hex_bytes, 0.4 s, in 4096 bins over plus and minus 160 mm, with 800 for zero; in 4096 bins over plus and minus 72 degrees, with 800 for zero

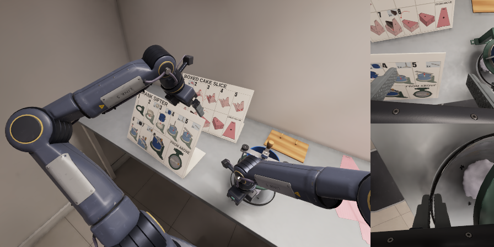R 210 654 296, 10 99 9, 76 -13 64, 6. L 13 368 503, 35 87 35, 70 0 -71, 110. Base. Head 35 42. Camera 722, 0 67 74, 100 0 0

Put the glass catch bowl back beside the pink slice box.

5B183C7EC7FA7F4840FFF800800800800800800000800800800800800
